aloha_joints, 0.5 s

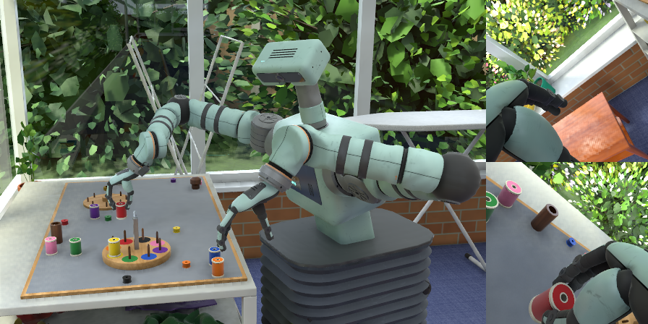R joints 99 75 -82 117 92 -104 134, 562 -260 100, 1 -1 -100, 83 -56 1, 22, tips 12 20 104, 21 54 106, 6 55 105. L joints -25 103 59 124 111 -82 66, 452 359 212, 0 0 -100, -100 0 0, 81, tips 13 10 103, 18 -89 104, 3 -90 105. Torso joints 139. Base. Camera 872 1299 634, -39 -89 -25, -92 40 0
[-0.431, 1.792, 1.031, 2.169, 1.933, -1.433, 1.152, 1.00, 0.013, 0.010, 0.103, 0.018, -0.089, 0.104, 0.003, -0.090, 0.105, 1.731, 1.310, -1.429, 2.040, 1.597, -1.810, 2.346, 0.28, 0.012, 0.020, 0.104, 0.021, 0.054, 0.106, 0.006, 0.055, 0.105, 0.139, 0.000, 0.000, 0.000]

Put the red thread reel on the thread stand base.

[-0.433, 1.793, 1.028, 2.171, 1.930, -1.430, 1.152, 1.00, 0.013, 0.010, 0.103, 0.018, -0.089, 0.104, 0.003, -0.090, 0.105, 1.827, 1.091, -1.439, 1.968, 1.648, -1.850, 2.370, 0.08, 0.014, 0.035, 0.100, 0.019, 0.045, 0.104, 0.005, 0.049, 0.103, 0.140, 0.000, 0.000, 0.000]
